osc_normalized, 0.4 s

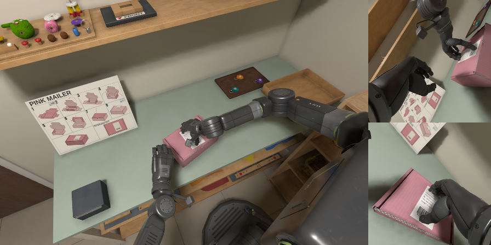R 508 3 908, 4 -1 -100, 100 2 4, 76, tips 15 1 124, 21 92 125, 4 93 125, -12 93 122, -28 94 107. L 477 174 990, 76 -20 -62, -36 67 -65, 22, tips 15 -28 124, 21 -66 125, 4 -65 125, -12 -66 122, -27 -68 110. Base. Camera 156 289 1640, 48 -35 -80, -64 -77 -4

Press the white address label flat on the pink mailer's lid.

[-0.005, 0.020, -0.005, 0.000, 0.000, 0.000, -0.58, 0.000, -0.004, 0.003, 0.000, -0.009, 0.002, 0.000, 0.000, 0.000, 0.000, 0.000, 0.000, 0.000, 0.000, 0.000, 0.000, 0.000, 0.000, 0.000, 0.000, 0.000, 0.54, 0.000, 0.000, 0.000, 0.000, 0.000, 0.000, 0.000, 0.000, 0.000, 0.000, 0.000, 0.000, 0.000, 0.000, 0.000, 0.000, 0.000, 0.000]
